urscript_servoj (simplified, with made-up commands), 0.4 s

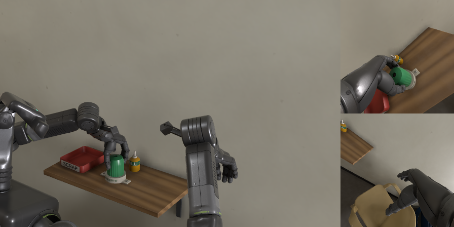R joints 138 79 -80 108 -86 100 -151, 410 -399 229, 0 0 -100, 100 0 0, 96, tips 15 -12 123, 21 106 124, 4 106 125, -13 107 122, -28 104 102. L joints 98 26 -70 91 58 -87 53, 610 75 62, 0 -1 -100, -99 11 0, 50, tips 16 -14 124, 24 -79 125, 6 -79 125, -10 -40 57, -22 -41 52. Torso joints 175. Base. Camera -733 -1006 962, 78 50 -38, 56 -83 4
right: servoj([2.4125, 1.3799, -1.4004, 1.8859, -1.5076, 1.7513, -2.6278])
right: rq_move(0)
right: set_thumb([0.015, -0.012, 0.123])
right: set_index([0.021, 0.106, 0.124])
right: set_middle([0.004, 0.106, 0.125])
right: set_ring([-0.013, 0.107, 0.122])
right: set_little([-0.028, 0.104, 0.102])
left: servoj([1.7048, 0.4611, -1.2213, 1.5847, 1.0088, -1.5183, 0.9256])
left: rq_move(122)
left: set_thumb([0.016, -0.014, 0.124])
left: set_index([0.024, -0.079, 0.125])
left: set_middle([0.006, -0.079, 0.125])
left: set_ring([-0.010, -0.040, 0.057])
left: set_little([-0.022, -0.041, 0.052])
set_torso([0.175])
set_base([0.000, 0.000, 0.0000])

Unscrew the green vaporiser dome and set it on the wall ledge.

right: servoj([2.4094, 1.3816, -1.4025, 1.8875, -1.5087, 1.7478, -2.6281])
left: servoj([1.8177, 0.2356, -1.3784, 1.3782, 0.9457, -1.9180, 1.6710])
left: rq_move(163)
left: set_thumb([0.019, -0.046, 0.117])
left: set_index([0.022, -0.061, 0.122])
left: set_middle([0.006, -0.061, 0.120])
left: set_ring([-0.010, -0.042, 0.056])
left: set_little([-0.022, -0.041, 0.051])
set_torso([0.176])
set_base([0.000, 0.000, -0.0003])
